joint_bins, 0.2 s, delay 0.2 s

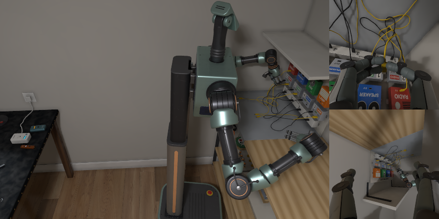R joints 11 41 122 86 -80 -127, 475 -176 286, 30 76 -58, -93 36 0, 126, tips 0 -75 146, 12 74 147, -12 74 147. L joints 10 53 106 41 -88 -56, 528 491 192, 40 18 -90, -40 92 1, 4, tips 0 12 129, 12 -7 130, -12 -11 131. Torso joints 799. Base. Camera -70 -1085 1096, -9 79 -60, 99 11 0

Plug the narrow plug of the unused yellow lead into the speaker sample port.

127 130 130 129 130 129 255 128 128 128 128 128 128 128 128 128 159 106 91 110 128 97 0 128 128 128 128 128 128 128 128 128 128 128 128 128
